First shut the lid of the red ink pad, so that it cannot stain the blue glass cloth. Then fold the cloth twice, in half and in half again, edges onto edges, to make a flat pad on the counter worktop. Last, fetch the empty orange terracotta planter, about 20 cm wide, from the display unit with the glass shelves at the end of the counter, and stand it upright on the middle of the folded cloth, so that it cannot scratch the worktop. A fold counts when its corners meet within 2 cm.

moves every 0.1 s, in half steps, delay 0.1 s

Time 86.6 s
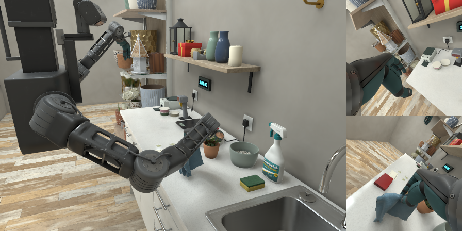C519 R516630504492598519461479590000t513535624i518551625m506545563r490543556e480598404 L418542671501600509487509401052t515487624i521420626m504420626r487419621e354558616

hold
hold
R505502486494504497500
R513502468487510494500
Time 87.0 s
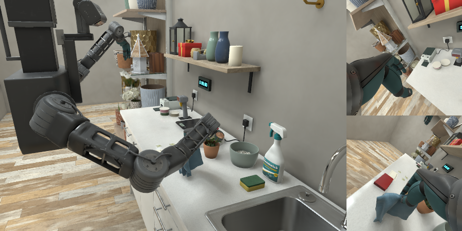C519 R517630504492598519462480590000t513535624i518551625m506545563r490543556e480598404 L418542671501600509487509401052t515487624i521420626m504420626r487419621e354558616

R519500450480514490500
R522498439477516487500
R524498438477518487500
R522500437475518488500
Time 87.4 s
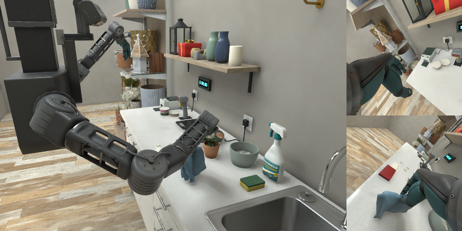C519 R521630492501600504470496595000t513535624i518550625m506545563r490543556e480594397 L418542671501600509487509401052t515487624i521420626m504420626r487419621e354558616

R524502435474518487500
R525500436474518487500
R524500438474518487500
R522502437474518487500
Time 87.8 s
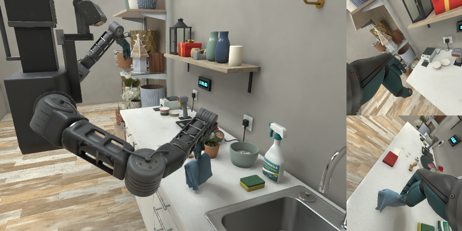C519 R526631478509598485484516597000t513535624i518550625m506545563r490543556e480589390 L418542671501600508487509401052t515487624i521420626m504420626r487419621e354558616

R524502438477518487500e496478475
R521500444478516488500e498478479
R518500457481514491500e498482485
R513502468487510494500
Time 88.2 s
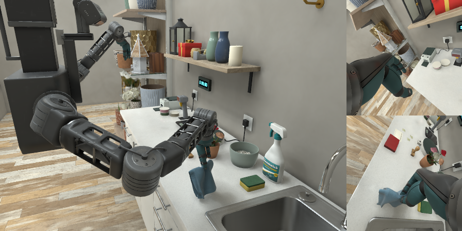C519 R531631464514593467498534594000t513535624i518550625m506545563r490543556e479585384 L418542671501600509487509401052t515487624i521420626m504420626r487419621e354558616

R506500484493504496500
hold
R500500500
hold
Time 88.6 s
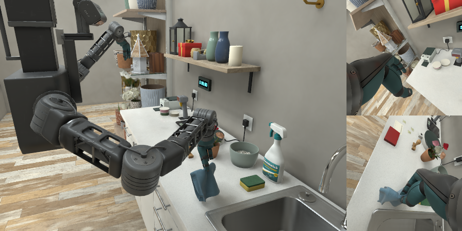C519 R532631461515591462502538592000t513535624i518550625m506545563r490543556e478584383 L418542671501600509487509401052t515487624i521420626m504420626r487419621e354558616

hold
hold
hold
hold
